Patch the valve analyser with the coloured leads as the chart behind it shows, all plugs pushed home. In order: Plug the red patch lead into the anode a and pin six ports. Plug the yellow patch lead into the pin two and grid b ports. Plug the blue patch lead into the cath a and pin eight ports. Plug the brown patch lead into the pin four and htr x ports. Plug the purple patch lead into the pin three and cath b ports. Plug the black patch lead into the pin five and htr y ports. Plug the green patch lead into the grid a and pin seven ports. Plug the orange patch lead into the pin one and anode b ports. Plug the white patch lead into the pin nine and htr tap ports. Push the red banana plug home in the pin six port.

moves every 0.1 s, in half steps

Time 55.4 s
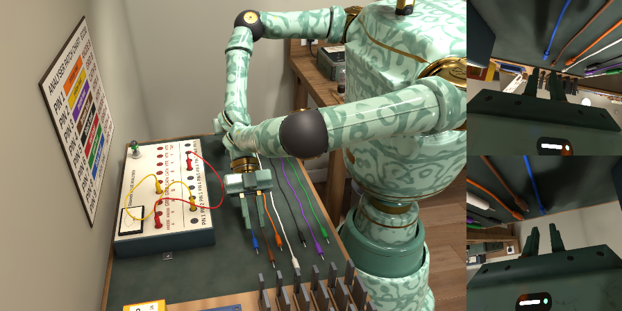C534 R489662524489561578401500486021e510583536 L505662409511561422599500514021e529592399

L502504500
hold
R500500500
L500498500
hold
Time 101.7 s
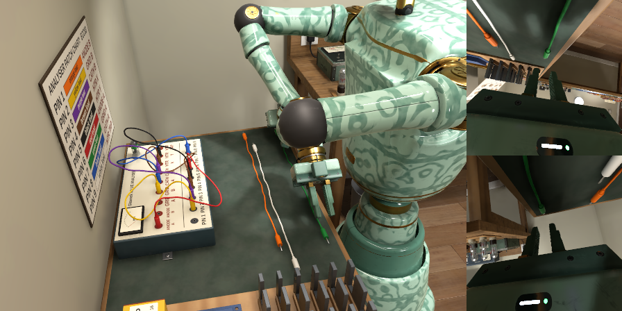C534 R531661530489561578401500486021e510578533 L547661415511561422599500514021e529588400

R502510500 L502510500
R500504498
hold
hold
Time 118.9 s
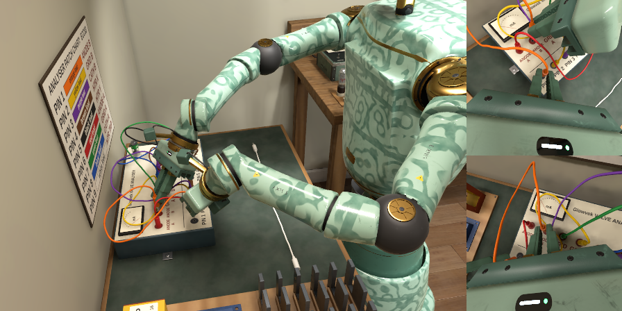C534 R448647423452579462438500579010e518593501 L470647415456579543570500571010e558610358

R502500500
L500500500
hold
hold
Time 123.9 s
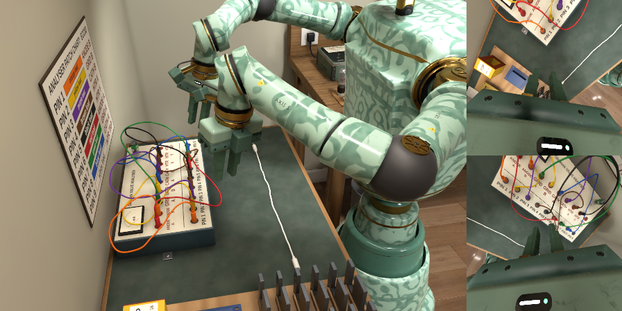C534 R475615456477597501416479550021e515563521 L493615401484599500584514553021e554582357

R577510614547476480500 L590502480458514480500
R579526612547476478500 L587534482459514478500
R574538609547476478500 L579550483459514478500
R571552603545478478500 L571566486459514478500
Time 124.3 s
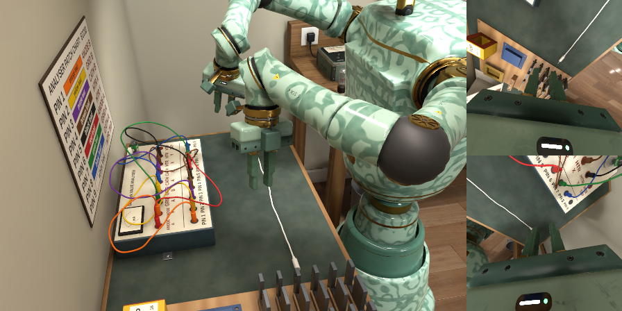C534 R489620477485595527407478529021e516557531 L509621398495597476590515541021e556574357

R567564596545478480500 L562574486459514478500
R565576588545476480500 L552580487459514478500
R559586581545476480500 L546584486461514478500
R555592572545478480500 L542588488461514478500e454530542
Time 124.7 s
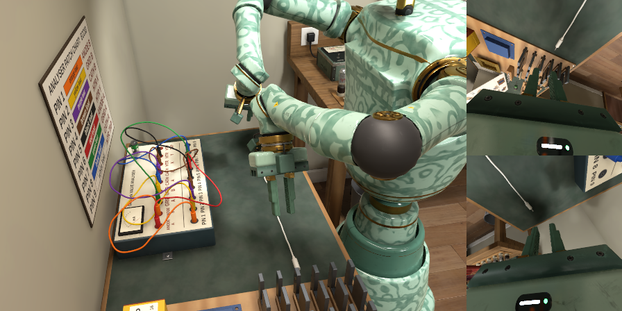C534 R503638498491582557401486505021e515561532 L521640395507583445596509526021e550576362

R548598563543478480500 L538590491461514478500e448542551
R540602550541478481500 L529590492460514480500
R531596539536480485500 L523582495466512483500
R519568523523486491500 L514560498477510489500
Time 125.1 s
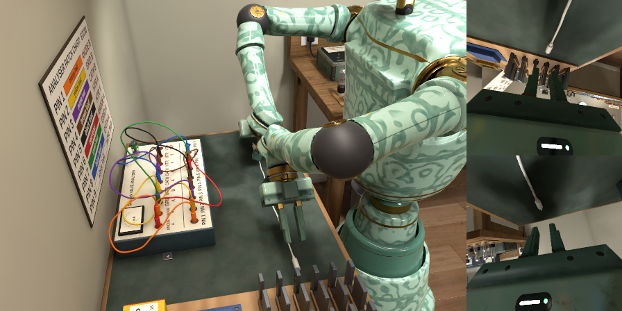C534 R510659507490564576401499488021e512575522 L527658393511564424599501516021e539585375

R511538510511494495500e498540482 L508536499489506494500
R504518503504498499500e499524496 L504520501
R500510500 L502510500
L500504500500500500500
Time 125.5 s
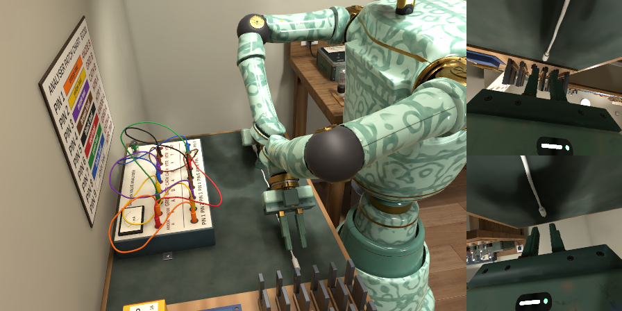C534 R511663508489561578401500486021e512581519 L527662393511562422599500514021e537589378

L500502500
R502500500
hold
hold
hold
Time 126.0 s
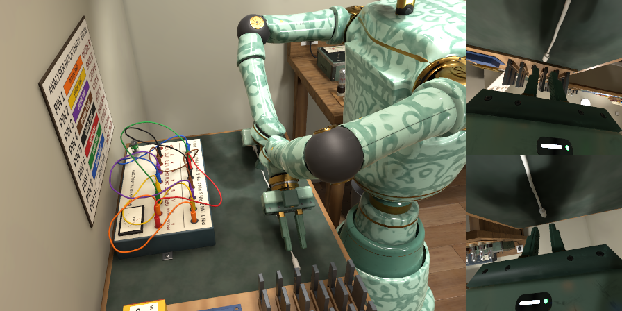C534 R511663508489562578401500486021e512581519 L527662393511561422599500514021e537590378

R497516504 L500516498
R495532509 L499532494
R497538510 L499538492
R499532508 L501532492e510536489
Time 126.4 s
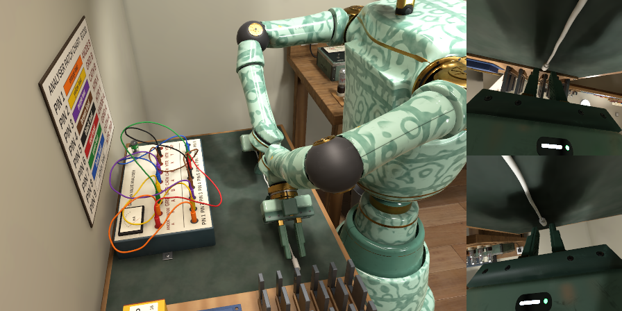C534 R510668509490561578401500487021e512586520 L526668392511561422599500514021e537595378

R501522504 L503522496
R502516502 L502516498
R500508500 L500508502
R500504500 L502504502
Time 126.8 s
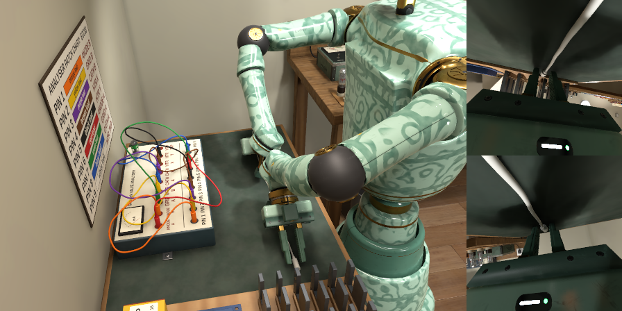C534 R510672510489561578401500486021e512589520 L527671391511561422599500514021e538599377

hold
R500504500498502500479 L502504502502500500479
hold
R500504500498500498500
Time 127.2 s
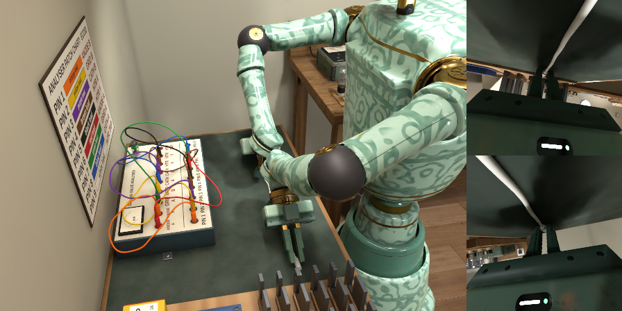C534 R510672510489562578401499487011e512589520 L527671392511561422599500514010e538599377

R502504500
hold
L496502499
hold
hold
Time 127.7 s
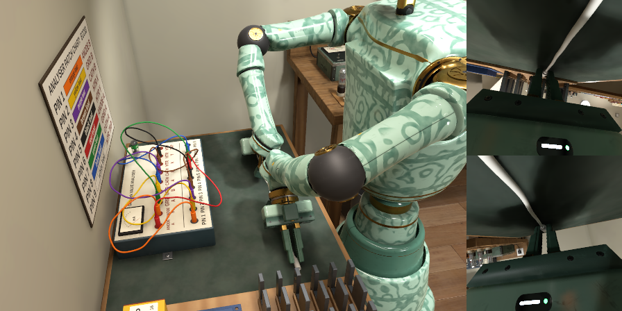C534 R510672510489562578401500486010e512589520 L527671392511561422599500514010e538599377

L498504500500500500500
hold
hold
R503484494496502499500 L497484506504498503500
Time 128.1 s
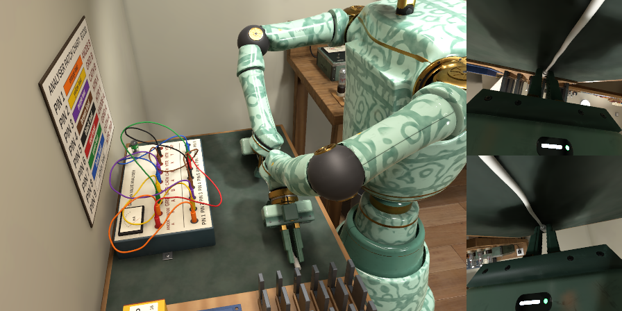C534 R510671510489562578401500487010e512589520 L527671392511561422599500514010e538599378

R502462488490502499500 L496460514507496507500
R496436483480504501500 L490426531516488514500
R491420481469508502500e497434562 L483406550524482519500
R478414481464508501500e501436581 L469400566527478524500
